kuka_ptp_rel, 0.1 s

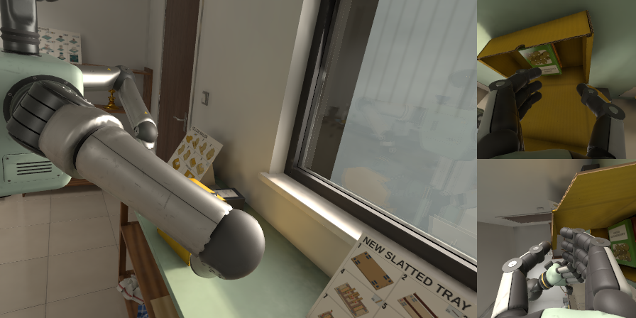R joints 60 60 -114 109 38 13 -119, 534 -99 212, 57 82 -2, -2 -1 -100, 16, tips 0 -19 145, 23 15 146, 0 15 146, -23 16 146. L joints 96 28 -125 122 -43 -41 63, 498 58 130, 50 -22 -84, 34 94 -4, 57, tips 0 43 145, 23 -32 147, 0 -32 146, -23 -32 146. Torso joints 835. Base. Camera -20 -787 669, 65 69 -31, 75 -64 15

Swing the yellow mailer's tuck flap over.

R: PTP_REL {A1 1.90, A2 2.39, A3 -0.21, A4 2.09, A5 -3.58, A6 -1.12, A7 3.42}
R: GRIP(42.3)
R: SET_thumb({thumb_x 0.0, thumb_y -5.1, thumb_z -0.7})
R: SET_index({index_x 0.0, index_y 3.4, index_z 0.5})
R: SET_middle({middle_x 0.0, middle_y 3.3, middle_z 0.0})
R: SET_ring({ring_x 0.0, ring_y 3.6, ring_z 0.0})
L: PTP_REL {A1 1.28, A2 6.11, A3 -2.79, A4 0.84, A5 7.62, A6 4.43, A7 -14.08}
L: GRIP(44.7)
L: SET_thumb({thumb_x 0.0, thumb_y -3.2, thumb_z 0.0})
L: SET_index({index_x 0.0, index_y 2.5, index_z 0.0})
L: SET_middle({middle_x 0.0, middle_y 1.3, middle_z 0.0})
L: SET_ring({ring_x 0.0, ring_y 2.3, ring_z 0.0})
SET_torso({t1 2.0})
